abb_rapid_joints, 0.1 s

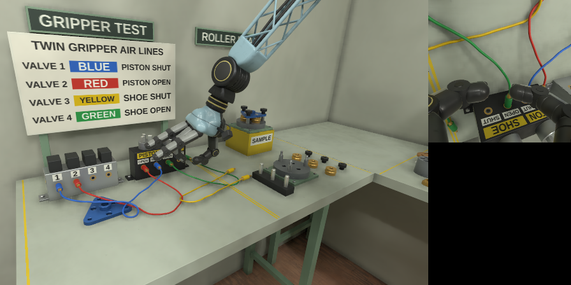R joints 53 69 33 92 -26 18 -76, 760 -292 63, 33 22 -92, 46 81 36, 25, tips 0 -25 158, 30 125 157, 0 23 160, -30 125 157. Torso joints 743. Camera 418 326 369, 37 -87 -33, -91 -41 5
MoveAbsJ [53.1,69.0,32.9,91.5,-25.6,18.1,-76.2], vmax, fine, tool0;
g_MoveTo 25.1;
Set_thumb [0.0,-25.3,158.1];
Set_index [30.3,124.6,156.9];
Set_middle [0.0,23.0,160.2];
Set_ring [-30.3,124.7,157.0];
Set_torso [742.6];

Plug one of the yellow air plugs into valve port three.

MoveAbsJ [48.7,64.3,25.1,96.2,-20.4,11.8,-64.0], vmax, fine, tool0;
g_MoveTo 25.2;
Set_thumb [0.0,-25.2,158.2];
Set_middle [0.0,22.9,160.3];
Set_ring [-30.3,125.1,156.8];
